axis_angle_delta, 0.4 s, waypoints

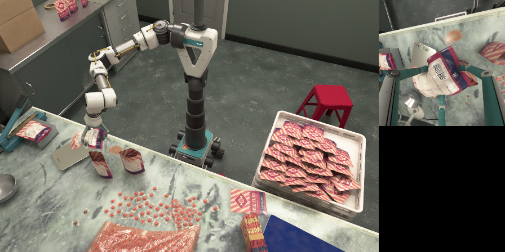R 637 -347 252, 8 -29 -95, 60 78 -18, 80, tips 0 -44 199, 40 23 200, -43 25 200. Base. Camera 1250 469 1349, -61 -25 -75, -38 92 0

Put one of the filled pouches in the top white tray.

position: 1.8 -7.1 0.0; rotation: -0.09 -0.18 -0.98 12.8; gripper: 6.4; thumb: 0.0 0.2 0.0; index: -0.3 -0.2 0.0; middle: 0.3 -0.2 0.0
